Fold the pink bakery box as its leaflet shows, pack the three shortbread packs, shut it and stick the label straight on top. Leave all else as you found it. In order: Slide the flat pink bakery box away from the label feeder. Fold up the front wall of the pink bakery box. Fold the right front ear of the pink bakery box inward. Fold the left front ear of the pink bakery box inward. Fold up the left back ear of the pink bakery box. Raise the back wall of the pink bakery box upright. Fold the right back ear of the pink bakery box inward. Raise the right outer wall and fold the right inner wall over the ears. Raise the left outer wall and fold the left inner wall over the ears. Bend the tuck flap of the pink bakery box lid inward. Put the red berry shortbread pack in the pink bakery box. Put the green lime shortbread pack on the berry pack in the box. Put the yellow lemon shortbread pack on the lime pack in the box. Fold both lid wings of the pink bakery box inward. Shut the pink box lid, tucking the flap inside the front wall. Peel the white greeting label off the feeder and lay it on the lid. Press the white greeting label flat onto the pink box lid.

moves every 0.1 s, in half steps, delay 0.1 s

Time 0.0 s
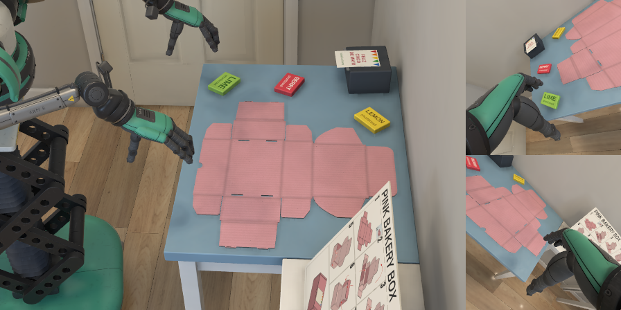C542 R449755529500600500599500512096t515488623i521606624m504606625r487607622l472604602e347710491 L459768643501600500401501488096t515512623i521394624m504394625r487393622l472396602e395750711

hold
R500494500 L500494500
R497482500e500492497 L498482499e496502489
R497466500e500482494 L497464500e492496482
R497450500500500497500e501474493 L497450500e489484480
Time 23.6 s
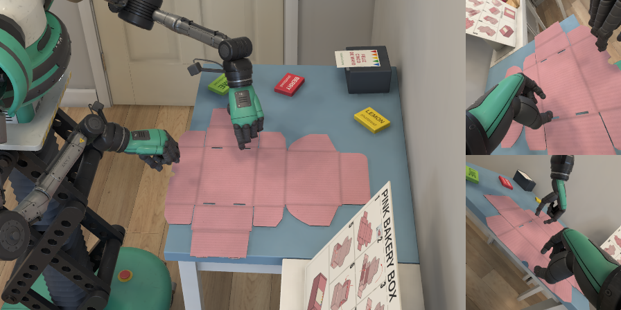C542 R446799567536593510590462522017t514525624i515569625m506544575r490540566l479539560e373757477 L488797584498599511482488598017t515476624i515431625m507457575r490460566l479461560e427748660

R490544502507488477500 L498534496
hold
R500502500
hold
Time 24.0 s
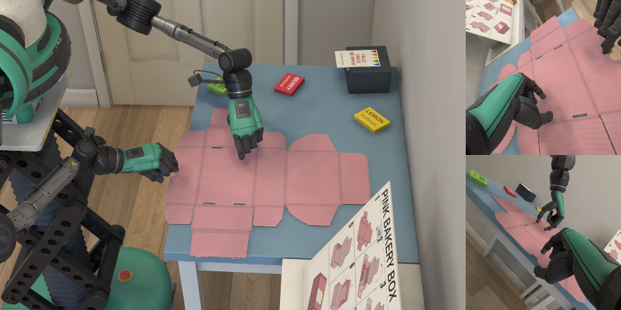C542 R445805568545588515584453526017t514525624i515569625m506544575r490540566l479539560e369756476 L488801583498599511482489598017t515476624i515431625m507457575r490460566l479461560e427749659

hold
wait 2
R500496500
hold
hold
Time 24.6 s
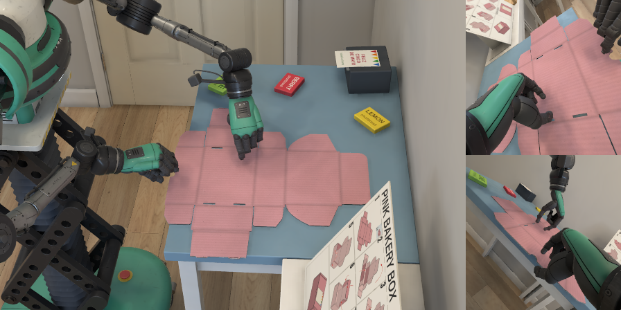C542 R445804568545588515584453526017t514525624i515569625m506544575r490540566l479539560e369756476 L488801583498599511482489598017t515476624i515431625m507457575r490460566l479461560e426749659

hold
L500506500
L500518500
L500526500
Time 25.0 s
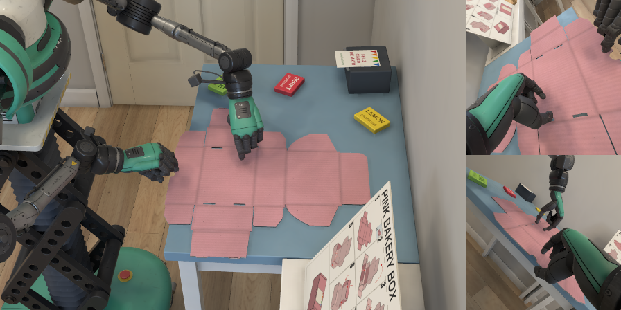C542 R445804568545588515584453526017t514525624i515569625m506544575r490540566l479539560e369756476 L488803583498599511482489598017t515476624i515431625m507457575r490460566l479461560e426749658

L499526502
L497520503i500500501
L496524507i500498501
L498524509i500497502
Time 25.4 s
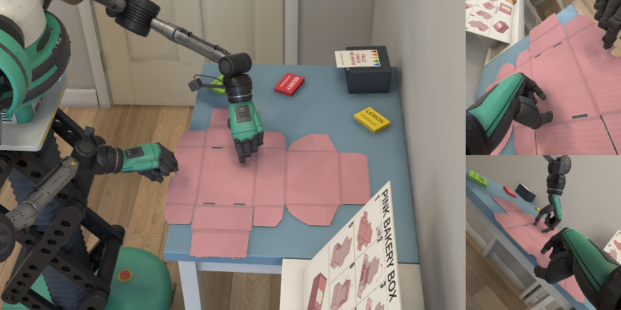C542 R444804567545588515584453526017t514525624i515569625m506544575r490540566l479539560e369756476 L488805582499600510481490598016t515476624i515434624m507457574r490460566l479461560e426750658

Li500496502
L496524510i500495502
hold
Li499494502
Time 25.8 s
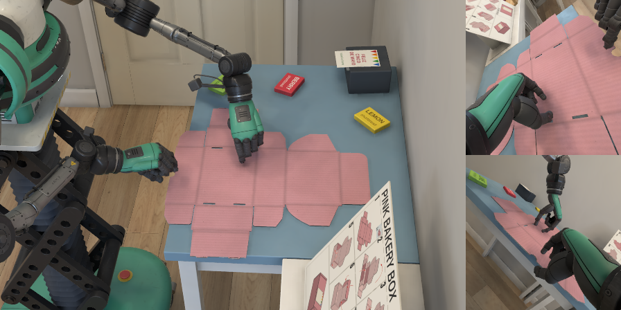C542 R444804568545588515584453526017t514525624i515569625m506544575r490540566l479539560e369756476 L489805583499600509481491598016t515476624i515433625m507457574r490460566l479461560e426750658

R506500500 Li499493502
R515504497501500493500 L498528509
R525508492503500487500 L498532509i499492501
R526500494505500488500
R525486495 Li499491502
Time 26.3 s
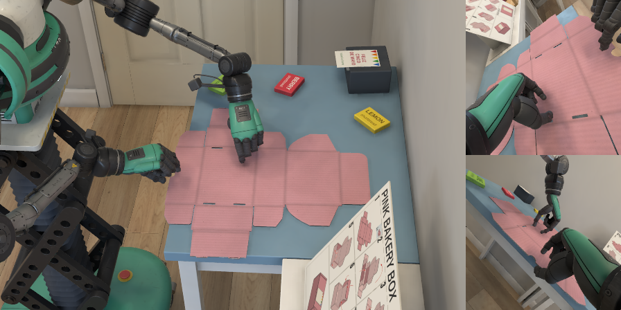C542 R447805567550585516581448525017t514525624i515569625m506544575r490540566l479539560e369756477 L489805582500600508482492598016t515476624i515434625m507457574r490460566l479461560e425750658

R524472500500506500500 Li499490502
R527464499500510506500t500502500 L496530510
R544456498504512520500 Li499489502
R561454494510510538500t500508499e564494500 Li499489502
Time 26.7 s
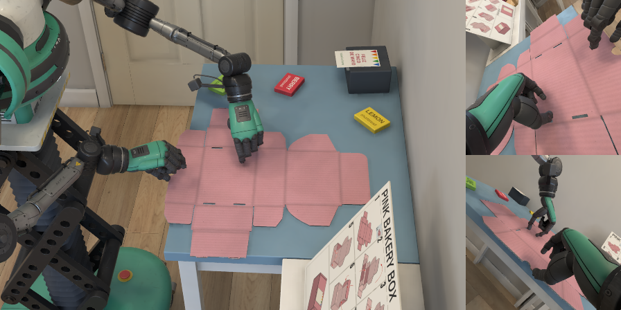C542 R451800567549586515583449521025t516517625i515569625m506544575r490540566l479539560e372757477 L488805583500600508482492598016t515476624i515433625m507457575r490460566l479461560e425750658

R577460493512510553500t499514498e588488502 Li499489502
R583474495515508563500t499521497e600486510 Li500489502
R589488495516504567500t500526497e603482518 L495532506
R592500492518500565500t502532496e600478522
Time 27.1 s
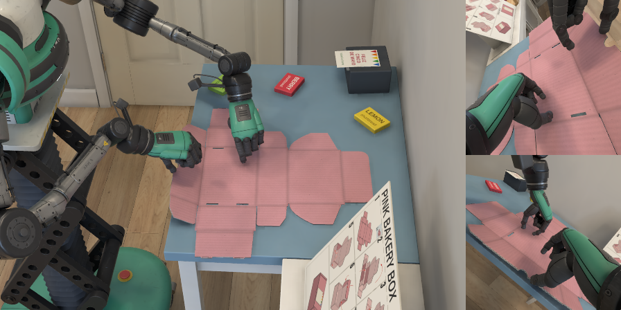C542 R462794566515597521598483512037t512505625i515569625m506544575r490540566l479539560e390754479 L489804583500600509481492598017t515476624i514431625m507457575r490460566l479461560e425750658

R593510490514500557500t504537495e592480532
R585518494510500546500t502512498 L493534505i501491502
R565522495505500528500t500493502 L492534506
R546526495501500514500t500488503
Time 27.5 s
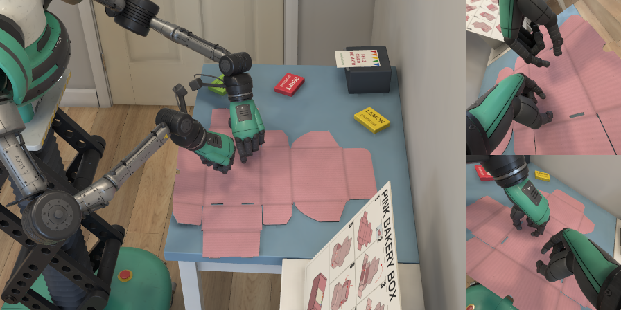C542 R477796565478593529597519513006t515535622i515569625m506544575r490540566l479539560e406751486 L489804583500600508481492598017t515476624i515431625m507457575r490460566l479461560e425750658

R531528495499502507500t500491502 L491532508
R522524496499502504500t500496501
R514514499
hold
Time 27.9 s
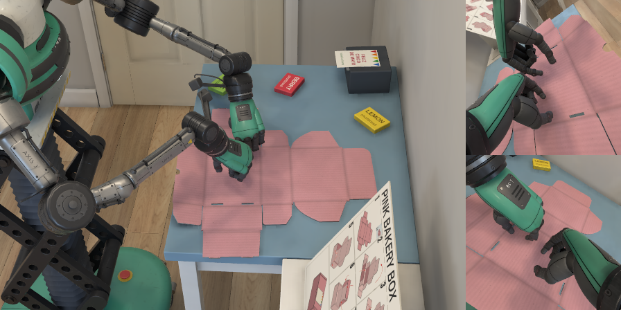C542 R483801565474592529596524512017t515525624i515569625m506544575r490540566l479539560e409751490 L489804583500600508481492598017t515476624i515431625m507457575r490460566l479461560e425750658

R503502500500500500500
hold
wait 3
R506504500
hold
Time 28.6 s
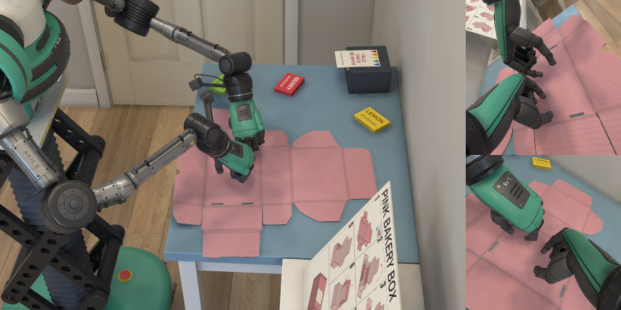C542 R483801565474592529596524512017t515524625i515569625m506544575r490540566l479539560e409751490 L489804583500600508481492598017t515476624i515431625m507457575r490460566l479461560e425750658

R506502500
hold
hold
Li501491502
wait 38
Li500491501
hold
hold
hold
hold
hold
Li501491502
hold
hold
hold
hold
Li501492502
hold
hold
hold
hold
hold
hold
hold
hold
Li500492503
hold
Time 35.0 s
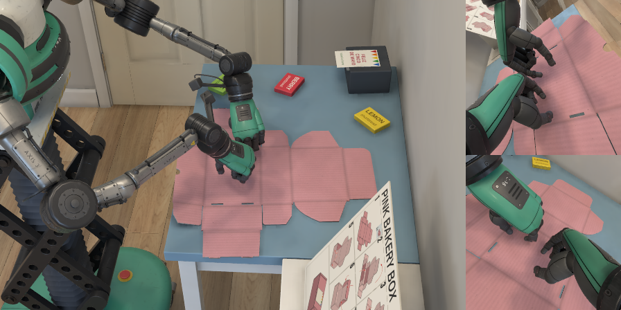C542 R483801565474592529596524512017t515524625i515569625m506544575r490540566l479539560e409751490 L489804583500600508481492598017t515476624i515431625m507457575r490460566l479461560e425750658

hold
Li501490501
L492534506
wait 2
L489532506i501490501
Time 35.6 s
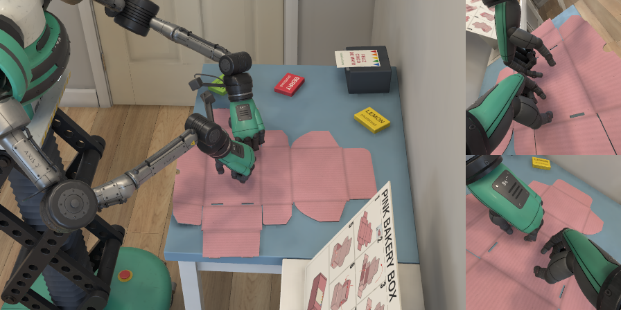C542 R483801565474592529596524512017t515524625i515569625m506544575r490540566l479539560e409751490 L489804583500600508481492598017t515476624i515430626m507457575r490460566l479461560e425750658

hold
hold
L490532505i501491501
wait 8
Li500492501
hold
hold
Li501492502
hold
L490532505
hold
hold
Li501492503
hold
hold
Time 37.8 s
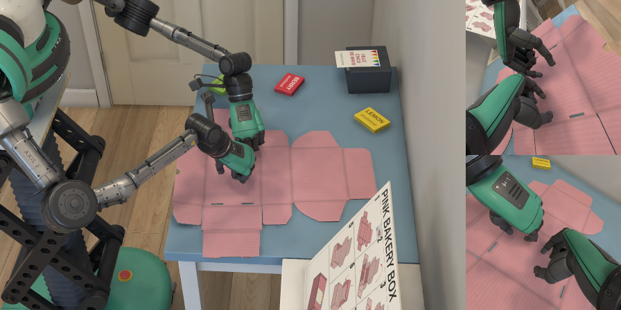C542 R483801565474592529596524512017t515524625i515569625m506544575r490540566l479539560e409751490 L489804583500600508481492598017t515476624i515431625m507457574r490460566l479461560e425750658

L491534508
hold
hold
Li501491501
hold
Li501490501
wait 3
Li501491501
hold
Li501491501
hold
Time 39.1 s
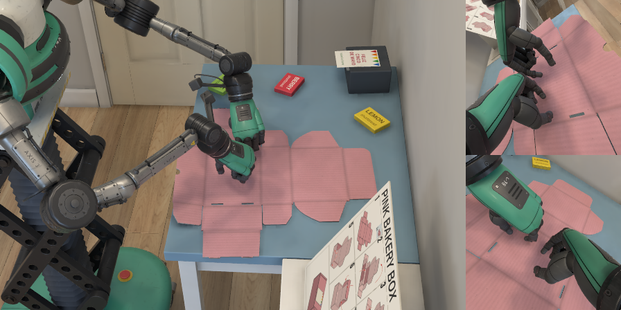C542 R483801565474592529596524512017t515524625i515569625m506544575r490540566l479539560e409751490 L489805583500600508481492598017t515476624i515430625m507457575r490460566l479461560e425750658

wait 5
Li500492503
hold
hold
Li501491502
hold
hold
hold
Li501490501
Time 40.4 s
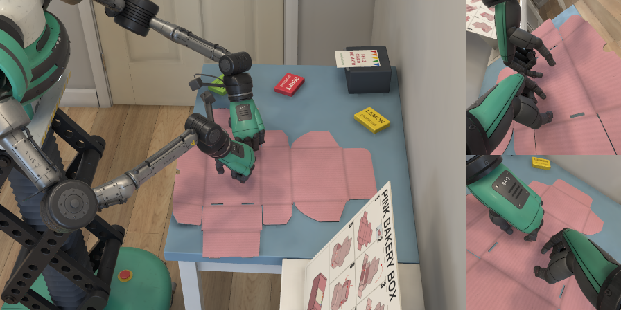C542 R483801565474592529596524512017t515524625i515569625m506544575r490540566l479539560e409751490 L489804583500600508481492598017t515476624i515431625m507457575r490460566l479461560e425750658

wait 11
Li500491501
hold
hold
hold
hold
R492492501
R480482501500500497500 Li501491502
R462470501502500486500
R448464502502500473500
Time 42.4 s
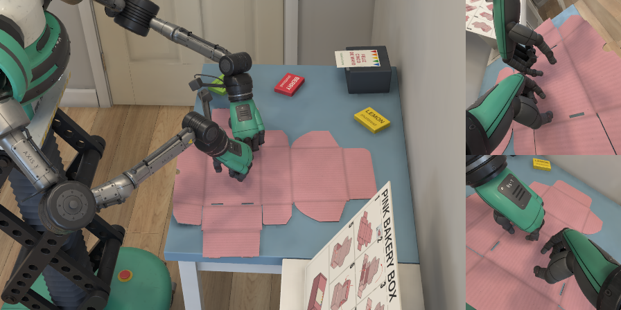C542 R481799565476593529597522512017t515524624i515569625m506544575r490540566l479539560e406751487 L489805583500600508481492598017t515476624i515430625m507457575r490460566l479461560e425750658

R434466506497500461500
R431470507491498452500
R439464497487492463500
R453452484486486480500
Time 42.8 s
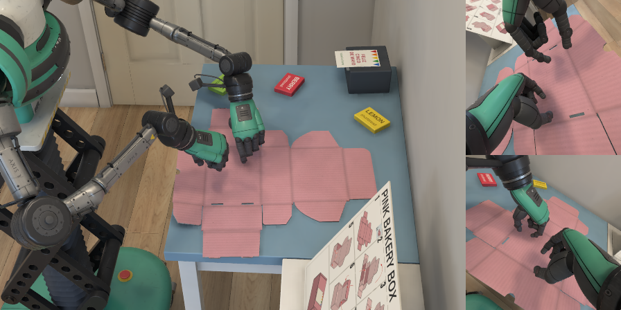C542 R468792565502597526599494513017t515524625i515569625m506544575r490540566l479539560e393752478 L489804583500600508481492598017t515476624i515430625m507457575r490460566l479461560e425750658

R468448473485482493500
R476450469487480497500
R487470478 Li500492503
R497488492497494500500
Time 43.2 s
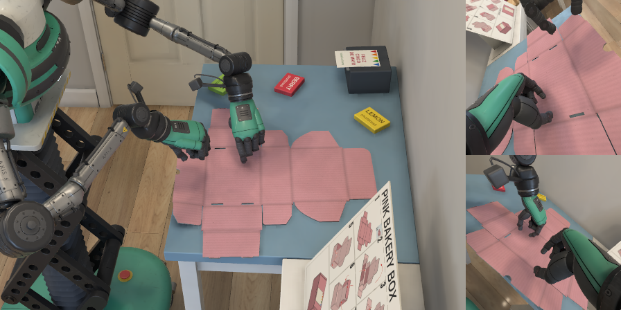C542 R461781560507598518596489525017t515524625i515569625m506544575r490540566l479539560e391746471 L489804583500600508481492598017t515476624i515431625m507457575r490460566l479461560e425750658

R503500500
hold
Li501490501
hold
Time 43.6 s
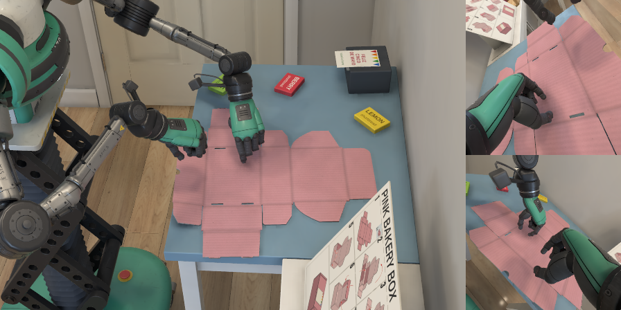C542 R461781559507598517596489526017t515524625i515569625m506544575r490540566l479539560e391746471 L489804583500600508481492598017t515476624i515431627m507457574r490460566l479461560e425750658

R497506500500500497500 L492534506
R466528515493500483500e473514503 Li501490501
R434554530488500468500e444532510
R432572533494498455500e423536510 L489532506i501490501
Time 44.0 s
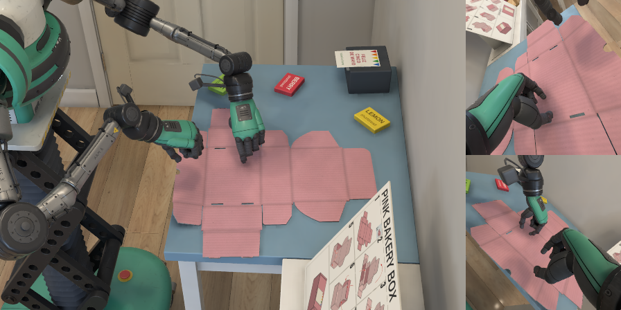C542 R455786562517598513594480527017t515524624i515569625m506544575r490540566l479539560e386748471 L489804583500600508481492598017t515476624i515431626m507457575r490460566l479461560e425750658

R449578525500494448500e413528506
R471578512506490453500
R488574505509490465500 Li501491501
R500554500506492481500
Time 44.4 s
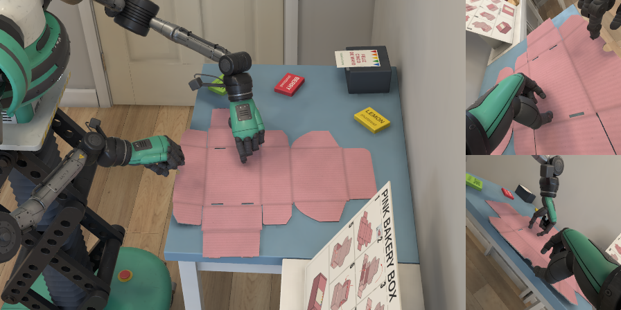C542 R449800565545587518582452529017t515524625i515569625m506544575r490540566l479539560e371753473 L489804583500600508481492598017t515476624i515430625m507457575r490460566l479461560e425750659

R503526500502496491500 L490532505
hold
hold
R504500498
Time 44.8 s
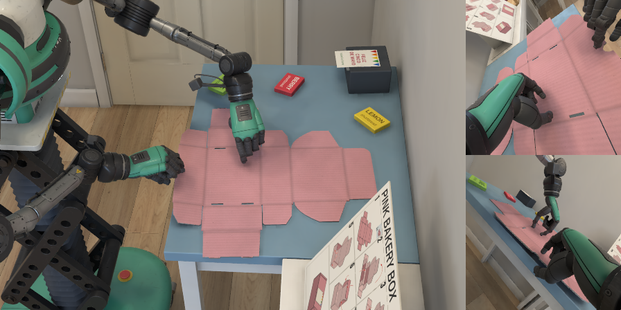C542 R449804565548585519580448530017t515524625i515569625m506544575r490540566l479539560e370754474 L489804583500600508481492598018t515476624i515430625m507457575r490460566l479461560e425750658

Li500492502
hold
R513500498
R524502494503502497500
R529498494 Li501492502
R527490497
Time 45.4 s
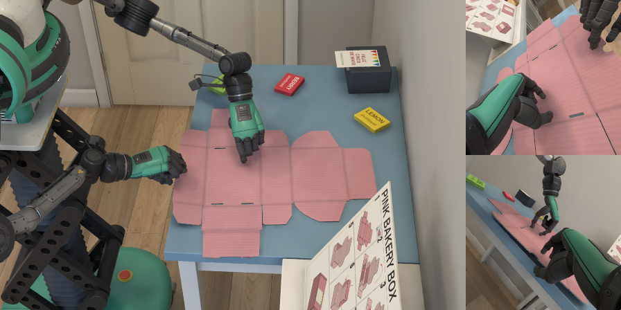C542 R452804564550585520579447529017t515524625i515569625m506544575r490540566l479539560e370754474 L489804583500600508481492598017t515476624i515430625m507457574r490460566l479461560e425750658

R528480498500502503500
R533472499500508506500
R544466498504512520500
R557458499509512539500e574488497
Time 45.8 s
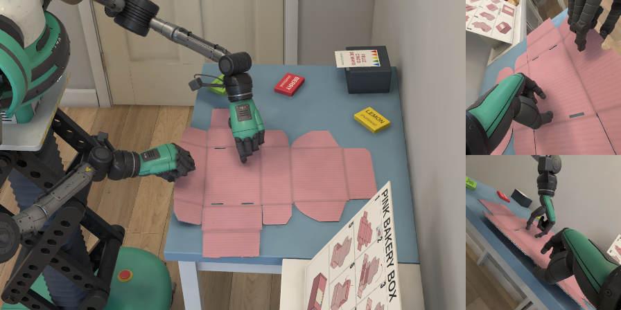C542 R457800564548586519582449526020t516522625i515569625m506544575r490540566l479539560e375754475 L489804583500600508481492598017t515476624i515431625m507457574r490460566l479461560e425750658

R566464497510510556500t499504499e598476497
R569474499510506564500t499506499
R572488499511504567500t499508499
R578500498512500569500t499509499
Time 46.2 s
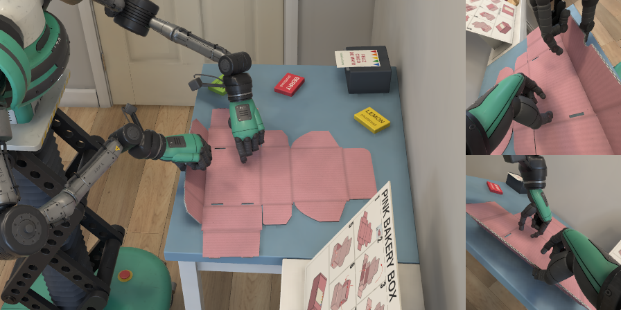C542 R467794564514596523597482518023t515519625i515569625m506544575r490540566l479539560e394750476 L489804583500600508481492598017t515476624i515431625m507457574r490460566l479461560e425750658

R582508497512500560500t500510499
R582514497508500546500t500511498
R569520499502500531500
R554526499498500517500t501511498 Li501492502
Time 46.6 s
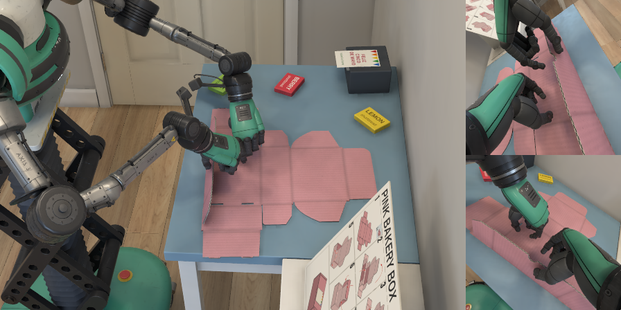C542 R480796565478593528597518519020t514522625i515569625m506544575r490540566l479539560e410747485 L489804583500600508481492598017t515476624i515431625m507457574r490460566l479461560e425750658

R537528497498502509500
R527528497 Li502492502
R518526497499500502500t500513498
R513522498t499517498
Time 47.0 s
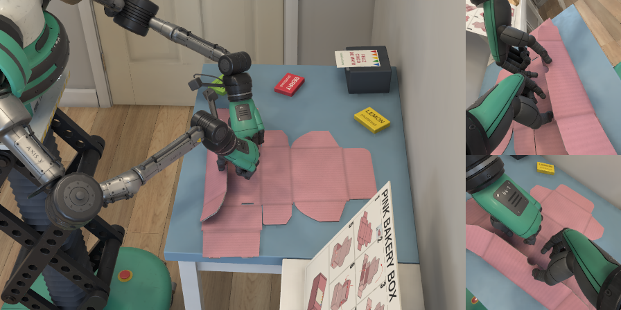C542 R486799565472592528595524518025t516516625i515569625m506544575r490540566l479539560e414746489 L489804583501600508481492598018t515476624i515430626m507457574r490460566l479461560e425750658

Rt499520497 L492534503i502493501
Rt498522497
R507518498t498525496 Li502493501
Rt498526496
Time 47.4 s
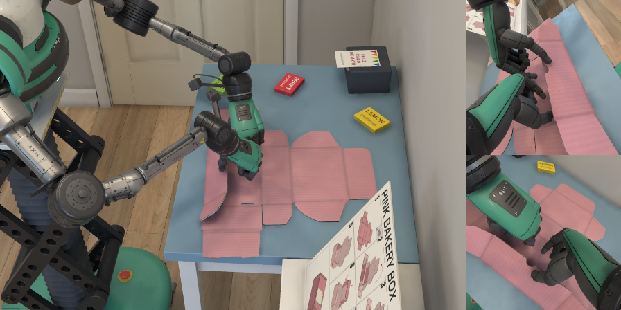C542 R486799565471592527595525519026t517515625i515569625m506544575r490540566l479539560e414746489 L489804583501600508481492598017t515476624i515430625m507457574r490460566l479461560e425750658

Rt498528495
Rt498529494 L490534505
Rt498530494 Li502494501
Rt498531493
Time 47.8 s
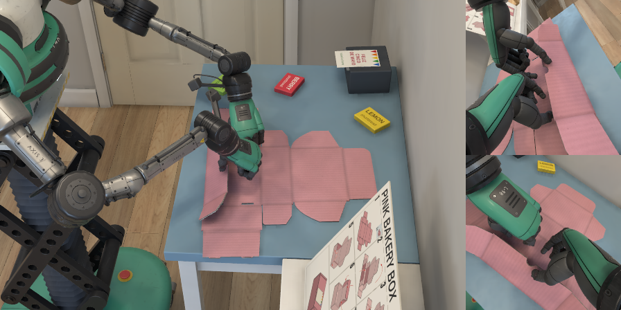C542 R486799565471592527595525519025t516517625i515569625m506544575r490540566l479539560e414746489 L489804583501600508480492598018t515476624i515430625m507457575r490460566l479461560e425750658

Rt498532492
R510518498500502497500t498533492 L492534503i502495502
Rt498534491 L492536503
hold
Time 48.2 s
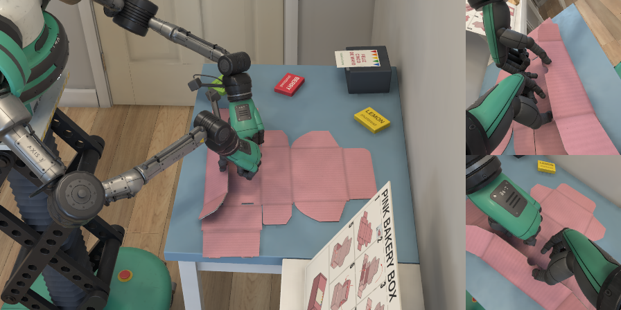C542 R486800565471592527595525519022t515520625i515569625m506544575r490540566l479539560e414747489 L489804583501600508480492598017t515476624i515430625m507457575r490460566l479461560e425750658

Rt499532491
hold
Rt499533490
Li502495502
hold
Rt500533489
Rt500533489
hold
Rt500533489
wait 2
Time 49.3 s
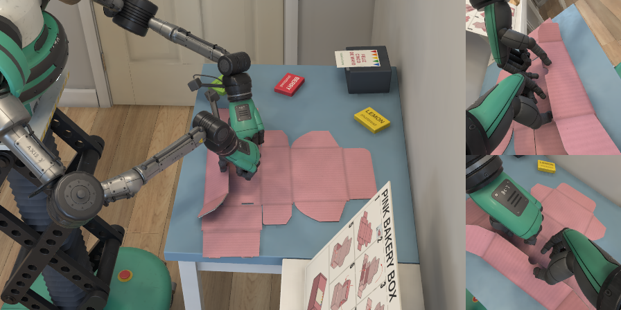C542 R485800565471592527595525519020t515522624i515569625m506544575r490540566l479539560e414747489 L489804583501600508480492598017t515476624i515430625m507457575r490460566l479461560e425750658

hold
hold
hold
hold
hold
hold
hold
Rt500533488
Li502494501
Rt500533489
hold
Rt500532489
hold
Rt499532490 Li503494502
Rt499531490
hold
Rt499531491
R514516496t499530491 Li502495502
hold
hold
hold
Rt499529492
hold
Rt498529492
hold
hold
Rt498529492 Li502494501
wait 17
Li501495502
hold
Rt499528492
Li502495502
hold
hold
hold
hold
Rt498528493 Li502494501
hold
hold
hold
hold
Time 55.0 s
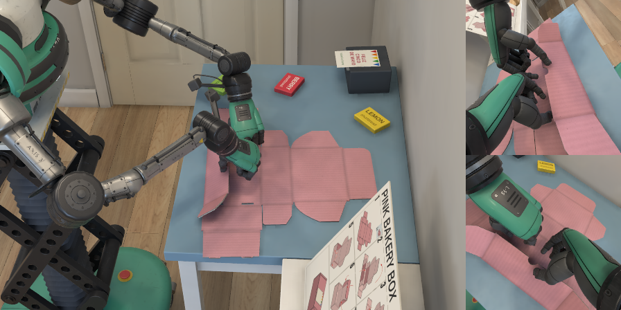C542 R486799565471592528595525519021t514521625i515569625m506544575r490540566l479539560e414747489 L489804583501600508480492598017t515476624i515431625m507457575r490460566l479461560e425750658

hold
Li503494501
Rt499529492
Li503494502
hold
hold
hold
hold
hold
Rt499530491
hold
hold
hold
hold
hold
Li502494501
hold
Rt499530491
Li502495502
hold
hold
hold
hold
hold
hold
hold
Li501495502
hold
hold
Li502494501
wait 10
Li503494501
hold
Li503494502
hold
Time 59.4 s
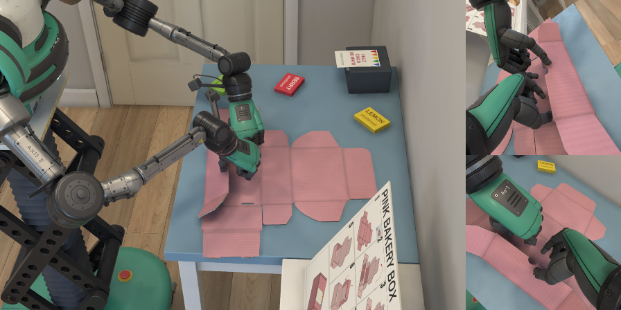C542 R485799565471592528595525519020t514521625i515569625m506544575r490540566l479539560e414747489 L489804583501600508480492598017t515476624i515431626m507457574r490460566l479461560e425750658

hold
hold
hold
hold
Li502495502
hold
hold
hold
Li502494501
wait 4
R501510496498502499500
R487500494500502497500
R470486495502502483500t500528491
R456472496503502466500
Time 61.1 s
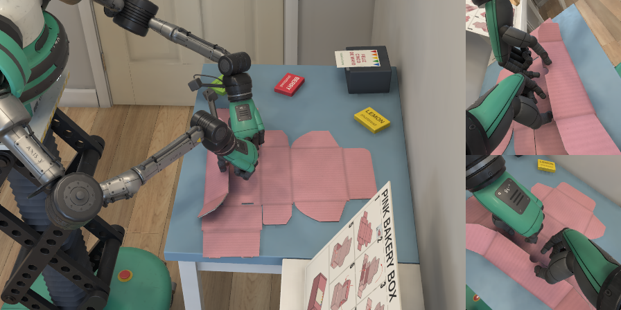C542 R483799565472592528595524518010t514531623i515569625m506544575r490540566l479539560e411747486 L489804583501600508481492598017t515476624i515431625m507457575r490460566l479461560e425750658

R442470500499500455500t500514494
R435472502494498452500t500503499
R441464494490492465500t500494503e451488455
R453452481489486480500t501489505 L489534509i501492502
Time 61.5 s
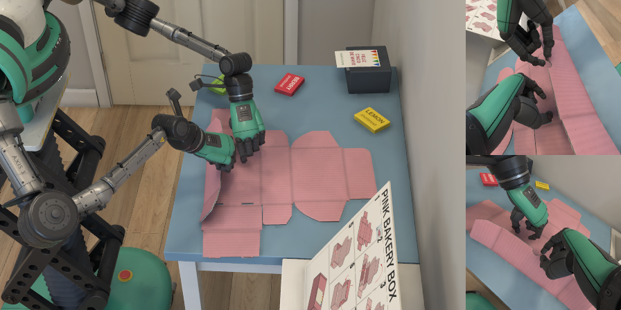C542 R472792564500597526598495518000t514548617i515569625m506544575r490540566l479539560e398747476 L490804583500600508481492598017t515476624i516432625m507457575r490460566l479461560e425750658

R469446468487482491500t501484505
R478452468488482495500t501483504
R487470478491488498500t500487503 Li500492502
R495490493497494500500t500492502
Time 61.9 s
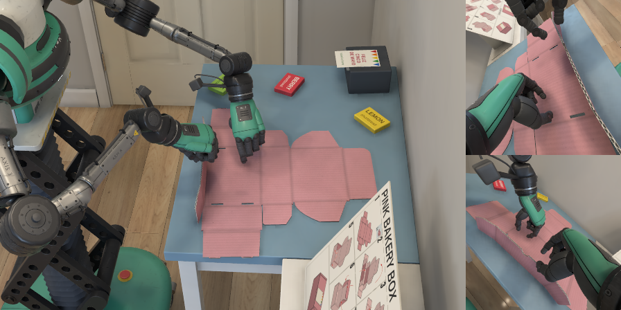C542 R466782558505598518595490529012t515530623i515569625m506544575r490540566l479539560e395740468 L490804583500600508481492598017t515476624i516431625m507457575r490460566l479461560e425750658

hold
hold
hold
R502498494t500495500i500505500 L492518506t500505500i501486501
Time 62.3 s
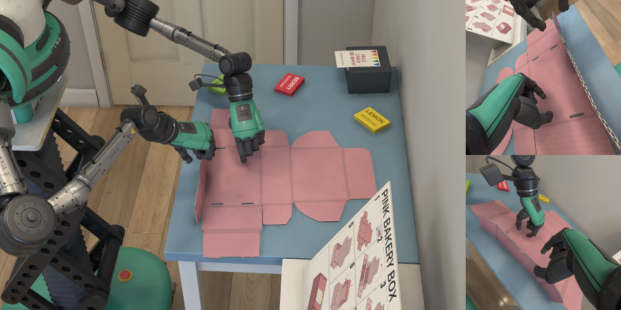C542 R466782558505598518595490531017t515524624i515569625m506544575r490540566l479539560e395740468 L489804583500600508481492598017t515476624i515431625m507457575r490460566l479461560e425750658

R504496490t500489500i500511500 L495504506505500504500t500511500i501478500
R502496486t500484500i500516500 L497496503502500501500t500516500i502471498
R499498483500496500500t500482500i500517500 L498490499500498500500t501518500i503467496
R490502475497490500500t500482500i500517500 L498488493498496499500t500518500i502473495
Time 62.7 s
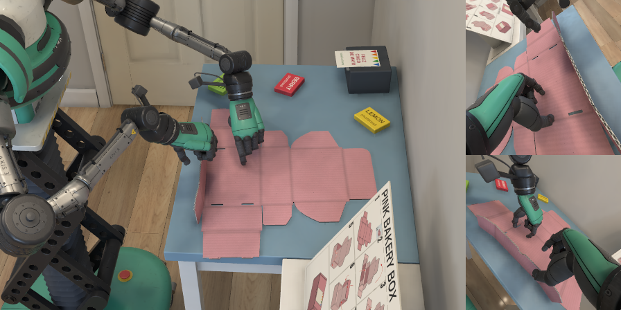C542 R466781556505598518595490531036t515512625i515582625m506544575r490540566l479539560e394738466 L489804584499600508481492598041t515488624i516407625m506457575r490460566l479461560e425750659

R483504467496482499500t500483500i500514501 L498488487497492500500i499496500
R476506458493472499500t500486499i500512499 L496494480496490499500i497509503
R472508450492464501500i500508499 L494494476496488499500
R470508443489458501500 L492498472497486500500i499506501
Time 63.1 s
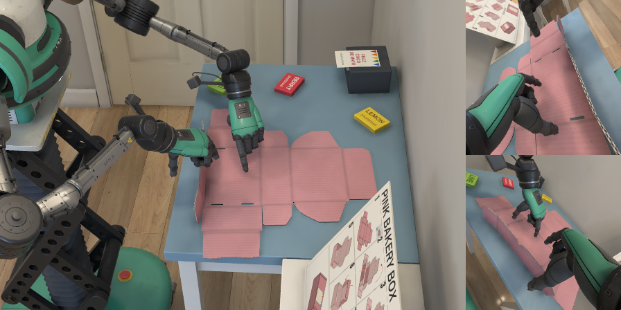C542 R462782548503599514589491545067t515491624i515601625m506544575r490540566l479539560e389730460 L489802581500600506475494597061t515503624i516399625m506457575r490460566l479461560e424751659

R469510439489454501500 L494498471497484500500
R471508433489452501500 L493498468496484499500i500501500
R475506431489454501500 L492496469496484499500
R480504435490456499500 L492498469497484500500
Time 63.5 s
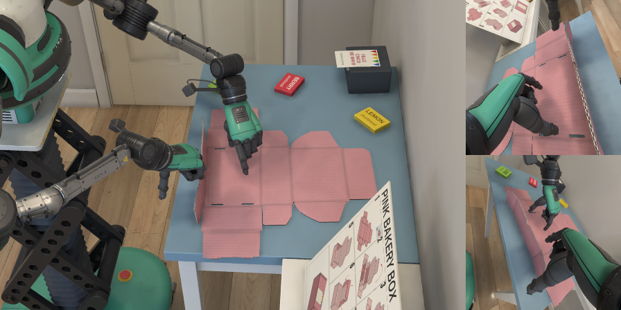C542 R457784535500600507570495571070t515489623i515604624m506544575r490540566l479539560e383718454 L487801575499600503465497594059t515504624i515403625m506457575r490460566l479461560e423753657

R484504442492460501500 L492498472497486500500
R491502452494466500500 L495500475497490500500
R494502464494474500500 L496500480497492500500
R497502479496484502500 L498502487
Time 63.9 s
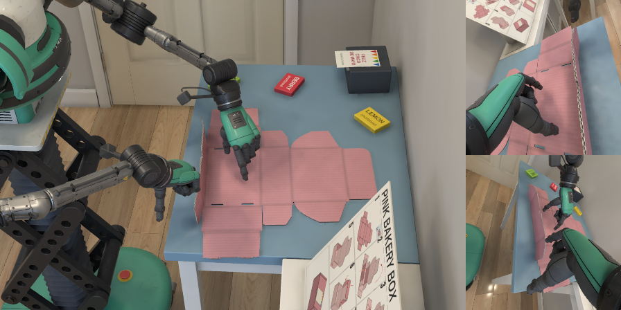C542 R454784524500600501550499587070t515489623i515604624m506544575r490540566l479539560e380714452 L486801569499600501457498590059t515504624i515403625m506457575r490460566l479461560e423754654

L498504490500498500500
R500500497 L500510494
R500500500 L498514496
L498516499
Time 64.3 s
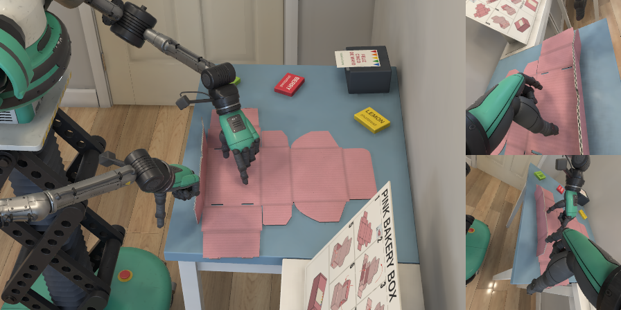C542 R454784522499600500546501589070t515489623i515604624m506544575r490540566l479539560e380714452 L486802567499600501455498589059t515504624i515403625m506457575r490460566l479461560e423755653

L500512497
L501508498
L500504500
hold
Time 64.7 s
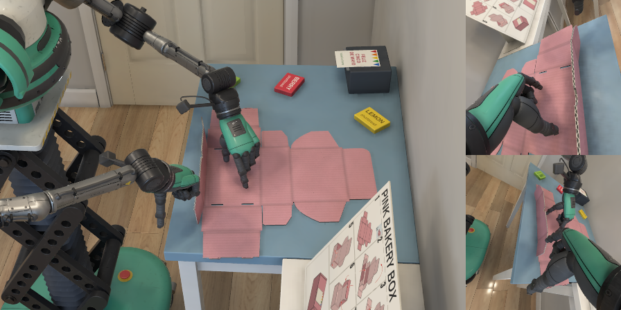C542 R454784522499600500546501589070t515489623i515604624m506544575r490540566l479539560e380714452 L486804567499600501455498589059t515504624i515403625m506457575r490460566l479461560e422755652

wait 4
R497500500
hold
R497498500
hold
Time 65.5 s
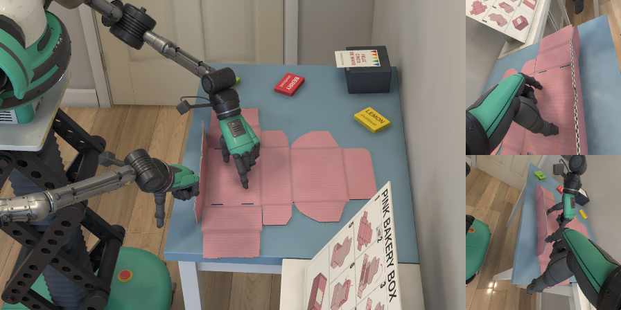C542 R454784522499600500546501589070t515489623i515604624m506544575r490540566l479539560e380714452 L486804567499600501455498589059t515504624i515403625m506457575r490460566l479461560e422755652

hold
hold
L500502497
L501506496498500499500
L501510496
